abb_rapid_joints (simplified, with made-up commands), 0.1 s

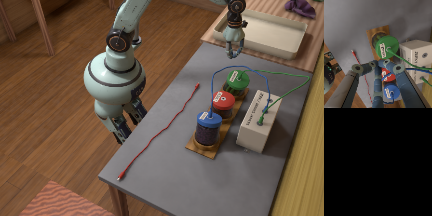R joints -20 16 91 -6 60 65, 485 159 242, 10 -1 -100, 73 -68 8, 0, tips 0 -7 148, 7 4 148, -7 5 148. Torso joints 277. Base. Camera 775 -1044 1106, -34 61 -71, 88 48 0
MoveAbsJ [-19.6,15.8,91.4,-5.6,60.5,64.8], v10, fine, tool0;
g_MoveTo 0.0;
Set_thumb [0.0,-6.7,147.6];
Set_index [7.3,4.5,147.8];
Set_middle [-7.1,4.5,147.9];
Set_torso [276.7];
Set_base [0.0,0.0,0.0];

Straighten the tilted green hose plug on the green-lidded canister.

MoveAbsJ [-20.5,22.8,86.3,-4.0,62.4,63.6], v300, fine, tool0;
Set_thumb [0.0,-1.4,144.4];
Set_index [1.5,0.8,143.7];
Set_middle [-0.1,0.5,143.9];
